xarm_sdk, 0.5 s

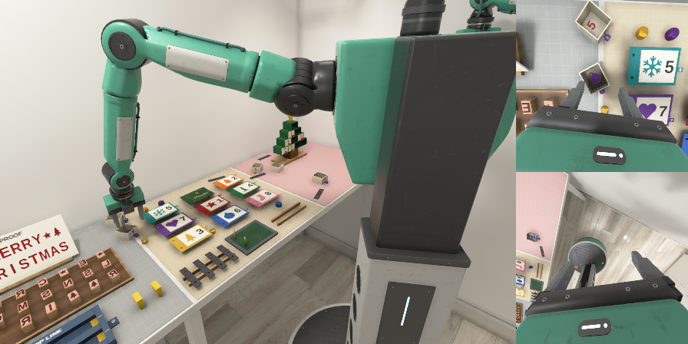R 492 -302 1245, 0 0 -100, 0 -100 0, 110. L 32 818 839, 20 23 -95, 73 -69 -1, 66. Base. Camera -631 201 1366, 88 20 -43, 20 -98 -6
right.set_servo_cartesian([492.3, -302.0, 1244.6, 180.0, 0.2, 0.0])
right.set_gripper_position(850)
left.set_servo_cartesian([32.3, 818.0, 839.4, -179.1, -17.5, 46.5])
left.set_gripper_position(507)
base.move(0.0, 0.0, 0.0)

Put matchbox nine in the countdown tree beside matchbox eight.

right.set_servo_cartesian([492.0, -302.2, 1244.7, 180.0, 0.1, 0.0])
left.set_servo_cartesian([29.3, 812.1, 835.1, -179.3, -24.3, 66.4])
base.move(0.1, -0.1, 0.0)
